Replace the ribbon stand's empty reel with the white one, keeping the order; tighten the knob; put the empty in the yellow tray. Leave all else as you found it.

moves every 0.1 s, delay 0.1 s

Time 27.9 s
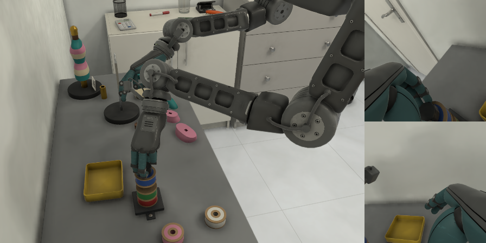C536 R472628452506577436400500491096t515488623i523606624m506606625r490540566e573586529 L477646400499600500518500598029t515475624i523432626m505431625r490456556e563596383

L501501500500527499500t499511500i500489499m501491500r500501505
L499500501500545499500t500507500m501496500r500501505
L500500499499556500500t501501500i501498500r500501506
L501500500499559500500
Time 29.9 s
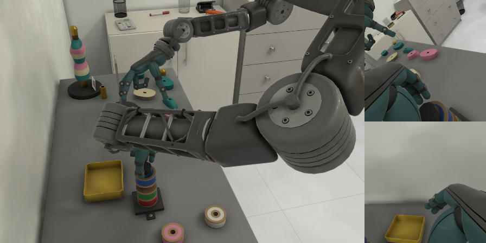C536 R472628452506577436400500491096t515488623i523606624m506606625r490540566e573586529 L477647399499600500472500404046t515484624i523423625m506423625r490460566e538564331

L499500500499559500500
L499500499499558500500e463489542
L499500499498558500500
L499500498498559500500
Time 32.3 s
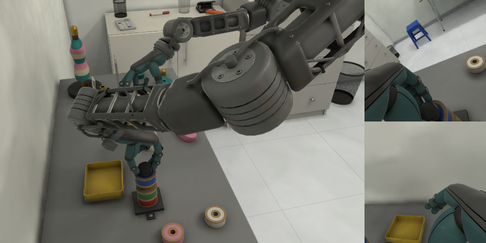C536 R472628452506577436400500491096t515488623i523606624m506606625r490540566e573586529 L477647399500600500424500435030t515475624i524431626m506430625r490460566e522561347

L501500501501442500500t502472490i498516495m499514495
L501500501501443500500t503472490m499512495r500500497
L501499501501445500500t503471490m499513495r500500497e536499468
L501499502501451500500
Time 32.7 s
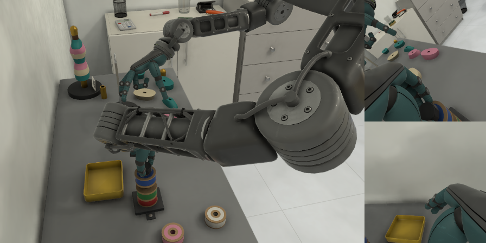C536 R472628452506577436400500491096t515488623i523606624m506606625r490540566e573586529 L477647399500600500494500400025t515473624i524434625m506433625r490460563e538563331

L501499502501457501500r500500497e525500483
L501499502500461501500r500500497
L501499502500463500500
L500499502501463500500r500499497
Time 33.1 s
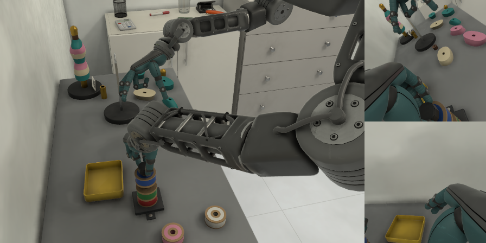C536 R472628452506577436400500491096t515488623i523606624m506606625r490540566e573586529 L478647399500600499551499414025t514473624i524434625m505432625r490460559e549563323

L500499502501463500500
L500500502500459500500
L499499502500453500500r500499499
L499499501499447501500
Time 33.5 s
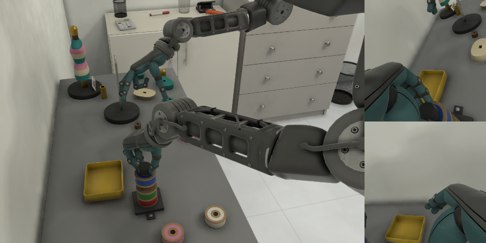C536 R472628452506577436400500491096t515488623i523606624m506606625r490540566e573586529 L477647400501600500588499452025t514473624i524434625m505432625r490459557e559572326

L499499501499443501500
L499499501499441501500t505473490r500499499
L499499500500440500500e506533561
L500500500500441500500
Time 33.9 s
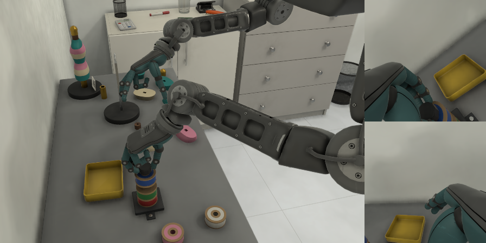C536 R472628452506577436400500491096t515488623i523606624m506606625r490540566e573586529 L477647400500600501596500527025t515473624i524434625m505432625r490458556e569588343

L500500500499441500500
L500500500499441499500e482513567
L500499501499441499500
L500499501499453499500
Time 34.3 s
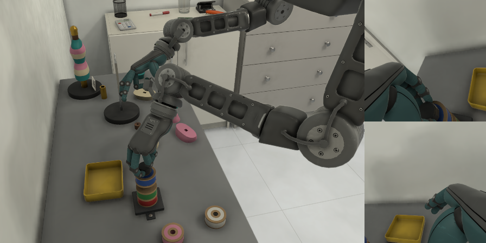C536 R472628452506577437400500491096t515488623i523606624m506606625r490540566e573586529 L477647400499600501548499588025t516473624i524434625m505433625r490457555e567596368

L501500501499474499500
Lt501473490i498514496
Lt501476492i498513497m501511496
Lt500481494i498510498m501509497
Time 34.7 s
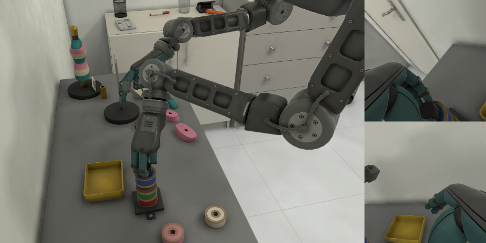C536 R472628452506577436400500491096t515488623i523606624m506606625r490540566e573586529 L477646400500600500516500599025t516473624i524433625m505433625r490457555e561596381

hold
Lt499481494
Lt500490498i499506499m500505499
L500500501500502500500t501500500i500501500m500501500
L500500501500503500500t500502500i500498500m500498500
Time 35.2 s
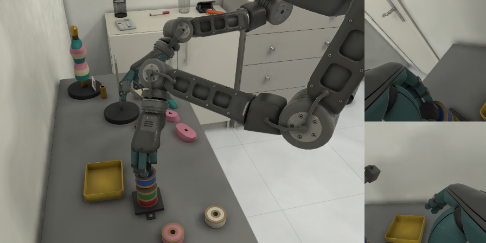C536 R472628452506577436400500491096t515488623i523606624m506606625r490540566e573586529 L477646400500600500517500599026t516473624i524433626m506432626r490457555e561596381

L501500501500504500500t500504500i500496500m500496500
L500500500500516500500t499510499i500490499m500490499r500501503
L500500499500536500500t499509500i500490499m500489499r500502506e513499460
L500500498499551500500t499506500i500494499m500495500r500503506
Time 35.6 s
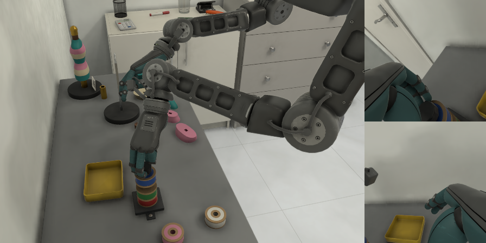C536 R472628452506577436400500491096t515488623i523606624m506606625r490540566e573586529 L477646400500600500532500595040t516480624i524426626m506425625r490458557e563596379

L500500499499557500500i500499500r500502506
L500499501500559500500m500502500r500500505e512484435
L500499500500559500500m500502500
L500499499500559500500m500501500
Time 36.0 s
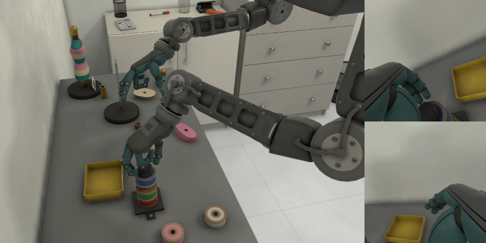C536 R472628452506577436400500491096t515488623i523606624m506606625r490540566e573586529 L477647400500600499589500545047t516484624i524422625m506422625r490460564e569593356

L500499500500559500500r500500501e490465443
L500499500501557500500
L500499499501554499500
L500499500501551499500
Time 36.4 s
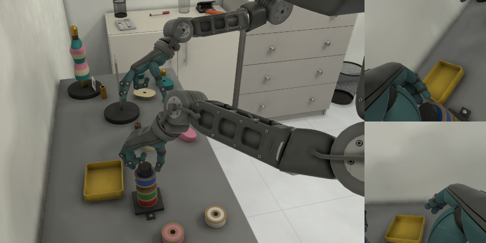C536 R472628452506577436400500491096t515488623i523606624m506606625r490540566e573586529 L478647400500600499595500468046t515484624i524422625m506423625r490460566e566581333

L499499500501545500500
L498499499501540500500
L499500499500538500500
L498500499500538500500
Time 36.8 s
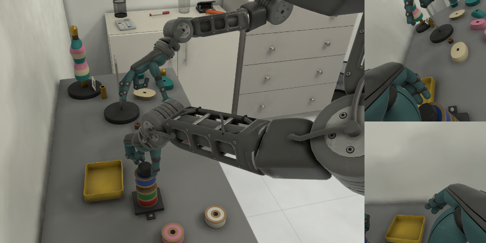C536 R472628452506577436400500491096t515488623i523606624m506606625r490540566e573586529 L478647400500600500559500419046t515484624i524423625m506423625r490460566e553566323

L498500499500539500500
L498499500500541499500
L499499501500546499500
L499499501500552500500
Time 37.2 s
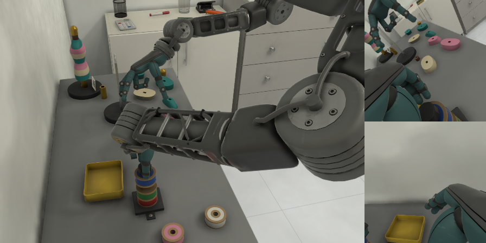C536 R472628452506577436400500491096t515488623i523606624m506606625r490540566e573586529 L477647399500600500509500400046t515484624i524423625m506423625r490460566e543561326

L499500500500556500500
L499500500500558500500
L499500500499559500500e461492543
L500500499499559500500
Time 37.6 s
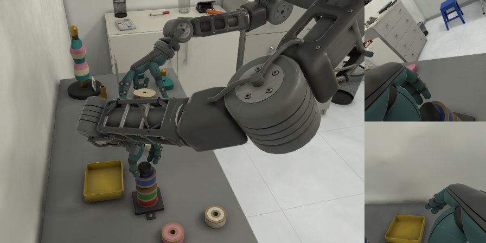C536 R472628452506577436400500491096t515488623i523606624m506606625r490540566e573586529 L477646400500600501437501422046t515484624i524423625m506423625r490460566e529562338

L499500499498559500500
L500501499498559500500e475490540
L499501499499559501500
L499500498499555500500
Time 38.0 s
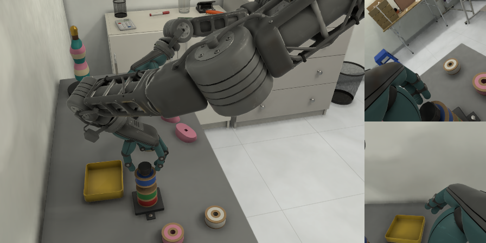C536 R472628452506577436400500491096t515488623i523606624m506606625r490540566e573586529 L477646399500600501400500492046t515484624i524423625m506423625r490460566e517558355

L499500499499536500500
L499500500499515500500
hold
L500500500
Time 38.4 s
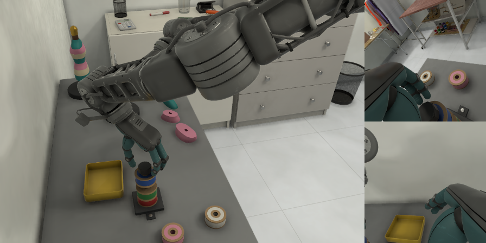C536 R472628452506577436400500491096t515488623i523606624m506606625r490540566e573586529 L477646399501600500406500534046t515484624i524423625m506423625r490460566e513556361

hold
Lt500495500i500505500m500505500
L500500500500499500500
L500500500500498500500i500505500m500505500
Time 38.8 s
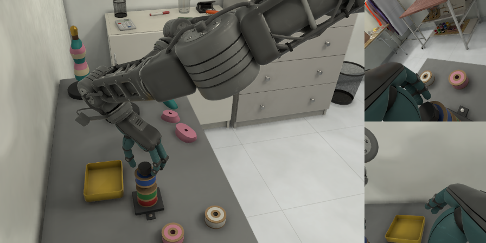C536 R472628452506577436400500491096t515488623i523606624m506606625r490540566e573586529 L477646399500600500406500533042t516482624i524425625m506425625r490460566e513556361

L500500500500497500500t499496500i500505500m500505500
L500500500500497500500i500505500m500505500
L500500500500496500500t500496500i500505500m500505500
L500500500500484500500t500496500i500505500m500505500
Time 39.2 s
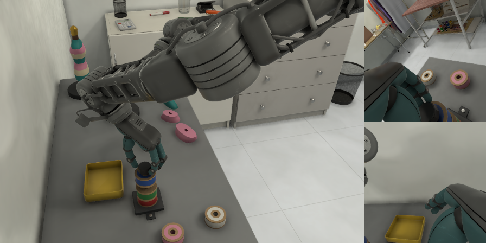C536 R472628452506577436400500491096t515488623i523606624m506606625r490540566e573586529 L477646399501600500405500530031t515477624i524431625m506431625r490460566e513556361

L500500500500464501500t500496500i500505500m500500499e507504485
L500500500500449501500t500499500i499501500m500502499
L500500500501443500500t501490498i498505499m500507498r500500499
L500500501501442500500t502480494i498510497m500513496r500500497e524509461
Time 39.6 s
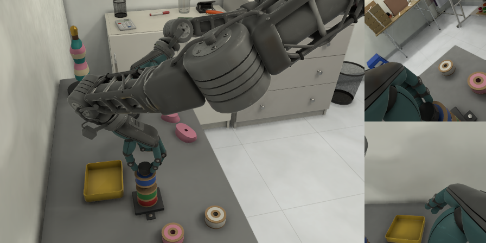C536 R472628452506577436400500491096t515488623i523606624m506606625r490540566e573586529 L477646399500600499402500479028t515475625i524433626m506431625r490460566e516558356

L500500501501442500500t502475492i498513496m499514495
L500500501501442500500t501479493i499511496m499511495r500500497
L500500502501442500500t501478493i498511496m499512495r500500497e538505458
L500500502501442501500
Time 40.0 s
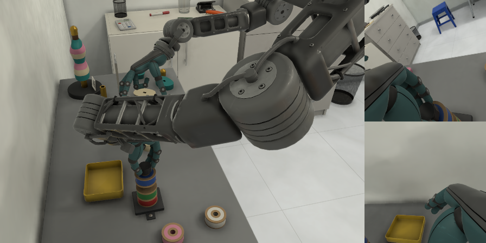C536 R472628452506577436400500491096t515488623i523606624m506606625r490540566e573586529 L477647399500600500447500415025t516474624i524435625m506433625r490460562e527562340

L500499502501443501500t501476492i498511497r500500497
L500499502501447500500t501474491i498512496m500513495r500499497
L500499501501455500500
L500499502501461500500r500499498
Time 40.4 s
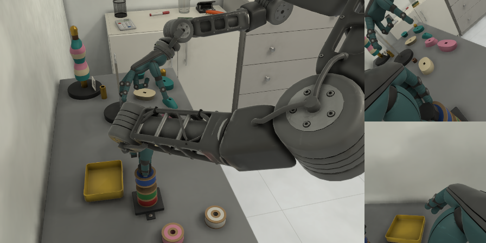C536 R472628452506577436400500491096t515488623i523606624m506606625r490540566e573586529 L477647399500600499519499402025t515474624i524435625m506434625r490459558e542562326

L500499502501463501500r500499498
L500499502501463500500
L500499502501463500500
L500499502501461500500
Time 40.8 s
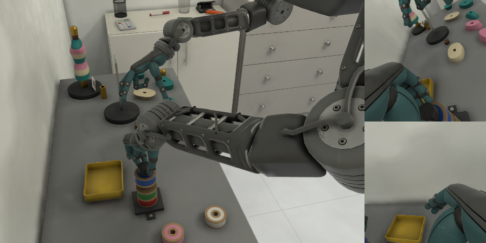C536 R472628452506577436400500491096t515488623i523606624m506606625r490540566e573586529 L478647400500600499565499424025t514474624i524435625m506433625r490458556e551564323

L500499501501456500500
L499499501500450500500
L499499500500445500500
L499499500500442501500
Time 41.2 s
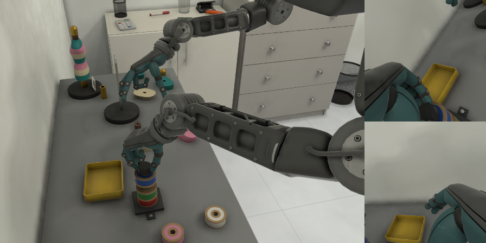C536 R472628452506577436400500491096t515488623i523606624m506606625r490540566e573586529 L477646400501600500597499475024t513473624i524435625m506433625r490458556e563577329

L500499499500441501500
L500499499500440500500e501530560
L500500499500440499500
L500500499499441499500
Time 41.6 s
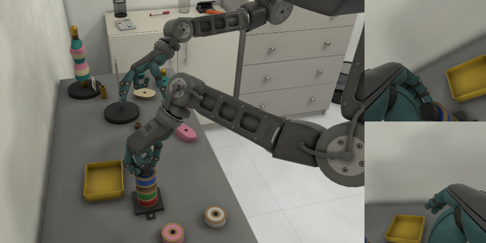C536 R472628452506577436400500491096t515488623i523606624m506606625r490540566e573586529 L477646400499600501585500552025t514473624i524435625m506433625r490458556e569591350

L501500500499441499500e482511566
L501500500499443499500
L502500500500462499500
L502500501500483499500t504474491r500499499
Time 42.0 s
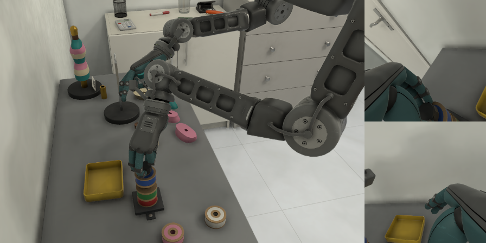C536 R472628452506577436400500491096t515488623i523606624m506606625r490540566e573586529 L476646400500600500523500597024t514473624i524435625m506433625r490458556e562596375

hold
hold
hold
L501500501500502500500t501486496i499507498m500508497
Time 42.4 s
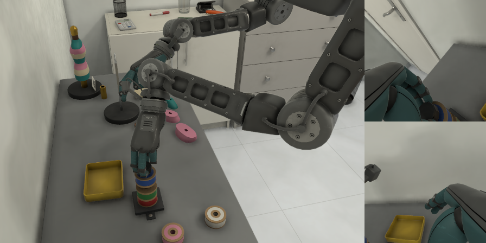C536 R472628452506577436400500491096t515488623i523606624m506606625r490540566e573586529 L477646400500600500516500599025t516473624i524434625m506433625r490457555e560596380

L501500501500503500500t500499500i500501500m500501500
L501500500500505500500t500502500i500498500m500498500
L501500500500509500500t500504500i500496500m500496500
L500500500500526500500t499509500i500491500m500491500r500501502
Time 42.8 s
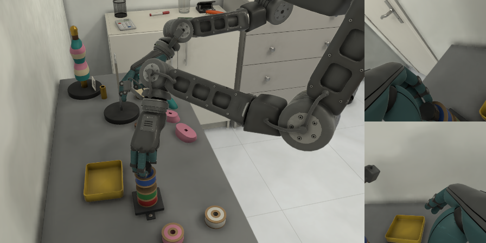C536 R472628452506577436400500491096t515488623i523606624m506606625r490540566e573586529 L477646400500600500520500598029t516475624i524432625m506431626r490457555e561596379

L500500500500544499500t499510500i500490500m500491500r500502506e515498452
L501500499499556499500t499506500i500494500m500495500r500503507
L500499499499559500500r500502506e514486434
L500499501500559500500r500501505
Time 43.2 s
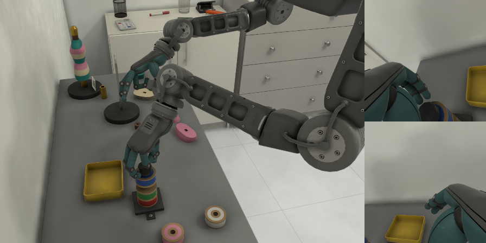C536 R472628452506577436400500491096t515488623i523606624m506606625r490540566e573586529 L477646400501600499572500570046t515484624i524423625m506422626r490460561e566595364

L500500500501559500500e503473437
L500500500501559500500
L500499499500559500500
L500499500500556500500r500500501e477459454
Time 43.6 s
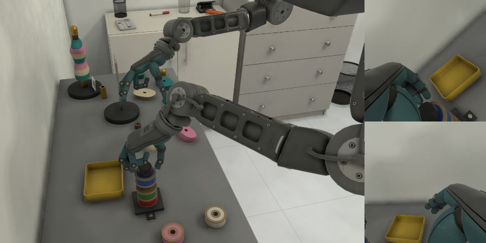C536 R472628452506577436400500491096t515488623i523606624m506606625r490540566e573586529 L477647400500600499600500496046t515484624i524423625m506423626r490460565e568586340

L500499500501553500500
L500499499501548500500
L500499499501542500500
L499499500500539499500
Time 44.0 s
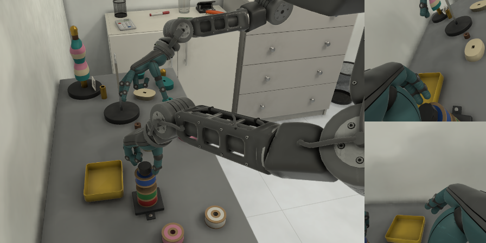C536 R472628452506577436400500491096t515488623i523606624m506606625r490540566e573586529 L478646400499600499574500432046t515484624i524423625m506423626r490460566e557570325

L498500499500538499500
L497499499500538500500
L499500499501537500500
L500499500500541499500
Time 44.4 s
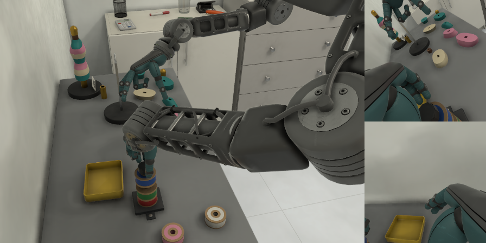C536 R472628452506577436400500491096t515488623i523606624m506606625r490540566e573586529 L477646400499600499530499405046t515484624i524423625m506423626r490460566e545560323

L499500500500548499500
L498499501500555500500
L498500500500558500500
L499499499499558500500
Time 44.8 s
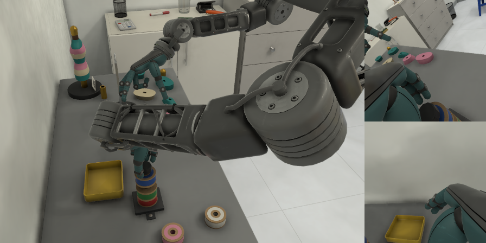C536 R472628452506577436400500491096t515488623i523606624m506606625r490540566e573586529 L477646400500600501464500407046t515484624i524423625m506423626r490460566e534561332

L499500499499558500500e463493544
L499500499499559500500
L499500499499559500500
L499501499498559500500e477490538
